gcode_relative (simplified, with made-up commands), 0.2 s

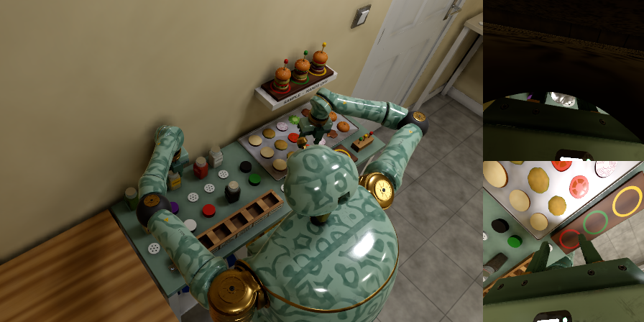R 387 -378 156, 0 1 -100, -42 -91 -1, 56. L 602 78 59, -1 0 -100, -7 -100 0, 45. Base. Camera -96 442 1144, 44 -44 -78, -62 -78 9

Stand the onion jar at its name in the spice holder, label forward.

T2 G91 G1 X-0.2 Y-0.7 Z12.8 A0.0 B0.0 C0.0 S38.5
